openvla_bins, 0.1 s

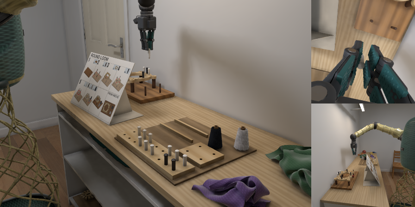R -43 -293 1507, 1 95 32, 83 -18 52, 13. Base. Camera 521, -1 -95 -33

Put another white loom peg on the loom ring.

127 121 146 128 128 128 17 128 128 128
